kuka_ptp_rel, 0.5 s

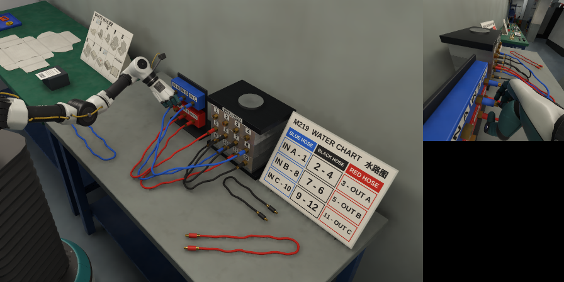R joints 56 18 46 -34 -90 116, 599 -550 1012, 41 -28 -87, -56 -83 0, 15, tips 17 26 106, 17 69 107, 6 43 74, -10 40 67, -21 39 59. Torso joints 363. Base. Camera -731 -1202 2010, 73 27 -64, 35 -94 1

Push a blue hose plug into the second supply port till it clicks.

PTP_REL {A1 -1.81, A2 0.80, A3 7.29, A4 1.76, A5 -3.19, A6 -5.61}
GRIP(14.5)
SET_ring({ring_x -0.9, ring_y -0.6, ring_z 0.2})
